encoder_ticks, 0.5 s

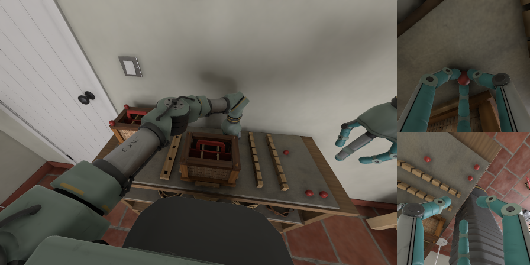R joints 126 71 -105 117 -116 127 1, 376 -377 264, 0 0 -100, -100 -2 0, 51, tips 0 -34 147, 29 17 147, -29 17 147. L joints 86 -10 -103 46 -113 94 -62, 576 -83 32, -1 0 -100, 1 -100 0, 16, tips 0 15 146, 13 -8 146, -15 -8 146. Torso joints 382. Base. Camera 106 7 568, 69 9 -72, 13 -99 0
3485,2852,849,3380,730,3487,2057,51,0,-34,147,29,17,147,-29,17,147,3024,1939,879,2571,765,3118,1337,16,0,15,146,13,-8,146,-15,-8,146,382,0,0,2048

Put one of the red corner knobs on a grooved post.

3487,2852,849,3379,730,3490,2056,52,0,-34,147,29,17,147,-28,16,146,3138,1960,909,2627,787,3220,1317,1,0,10,144,5,-2,142,-6,-4,142,381,0,0,2048
